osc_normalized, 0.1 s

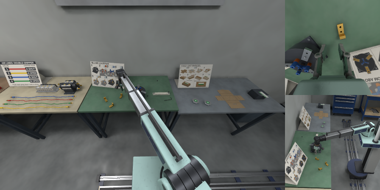R 788 360 94, 1 0 -100, 45 89 0, 36. Base. Head -1 47. Camera 35 169 821, 68 -1 -73, -2 -100 0

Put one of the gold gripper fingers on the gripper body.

[-0.009, 0.051, -0.044, -0.002, 0.012, 0.040, 0.25, 0.000, 0.000, 0.000, 0.000, 0.000]
